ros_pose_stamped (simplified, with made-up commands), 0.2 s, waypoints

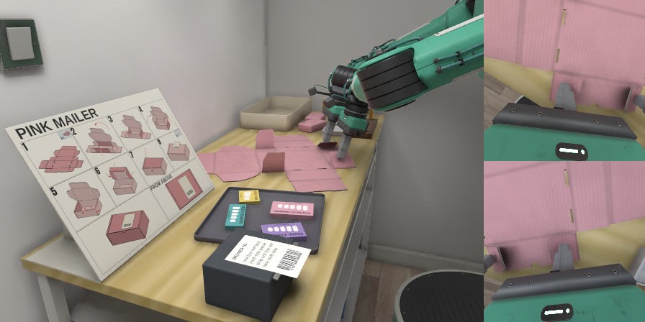R 543 -146 39, 24 7 -97, 28 -96 0, 0. L 499 13 37, 25 7 -96, 26 -96 0, 0. Base. Camera 545 1101 407, 22 -91 -34, -97 -22 -4
right_pose: {position: {x: 0.5426, y: -0.1457, z: 0.0386}, orientation: {x: -0.982, y: -0.140, z: -0.125, w: 0.019}}
right_gripper: {position: 0.0000}
left_pose: {position: {x: 0.4988, y: 0.0126, z: 0.0374}, orientation: {x: -0.982, y: -0.133, z: -0.131, w: 0.016}}
left_gripper: {position: 0.0000}
base: {forward: 0.0000, left: 0.0000, turn_left: 0.000}

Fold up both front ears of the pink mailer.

right_pose: {position: {x: 0.5424, y: -0.1446, z: 0.0336}, orientation: {x: -0.982, y: -0.140, z: -0.125, w: 0.019}}
left_pose: {position: {x: 0.4990, y: 0.0115, z: 0.0315}, orientation: {x: -0.982, y: -0.132, z: -0.132, w: 0.015}}
base: {forward: 0.0000, left: 0.0001, turn_left: 0.000}
